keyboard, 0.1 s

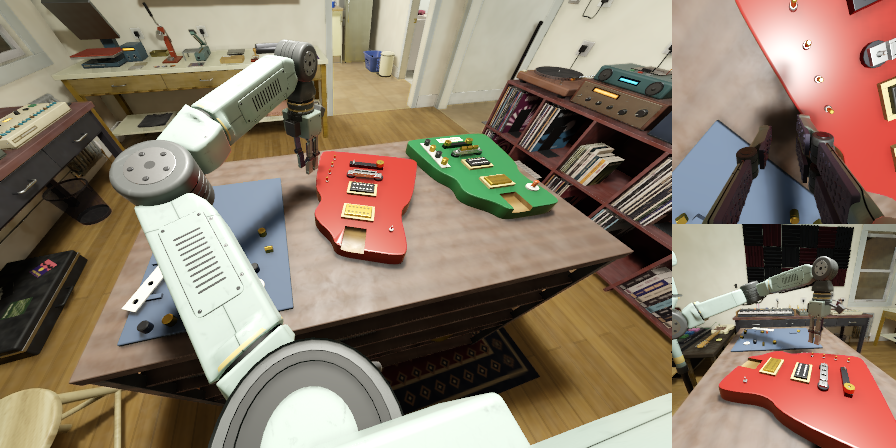R -86 368 569, -1 100 -1, 83 0 -56, 27. Base. Head -14 48. Camera 465, 0 74 67, 100 0 0

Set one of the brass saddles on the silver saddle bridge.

> a16 s4 e4
